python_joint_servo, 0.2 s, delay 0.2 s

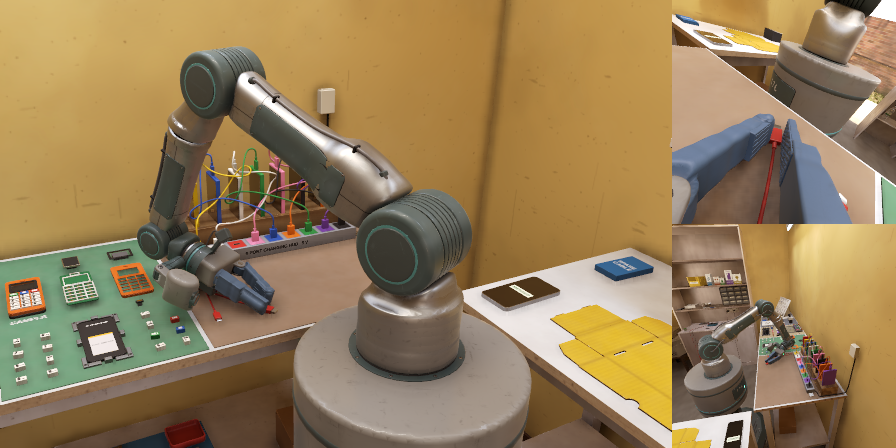R joints -46 60 96 -8 95 -5, 284 215 18, -55 -77 -32, -82 58 2, 14. Torso joints 171. Base. Camera -764 212 622, 91 -11 -39, -11 -99 3
arm.servo_j([-0.803, 1.042, 1.675, -0.136, 1.658, -0.085])
arm.gripper.move(0.014)
torso.move(0.171)
base.move(0.000, 0.000, 0.000)

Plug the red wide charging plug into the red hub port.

arm.servo_j([-0.797, 0.977, 1.708, -0.134, 1.646, -0.083])
arm.gripper.move(0.000)
